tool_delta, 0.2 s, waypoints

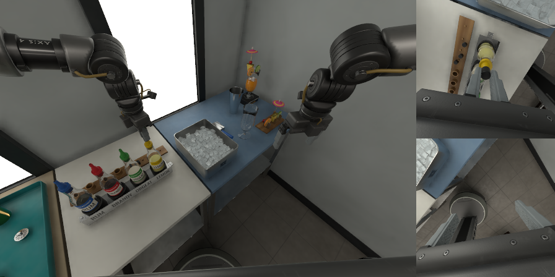R 288 387 337, 0 100 0, 99 0 15, 110. L -241 415 397, -1 100 1, 70 1 -71, 18. Base. Camera 668, 0 73 68, 100 0 0

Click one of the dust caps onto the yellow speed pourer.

R502500500500500500500 L499499500499500501516 B500500500
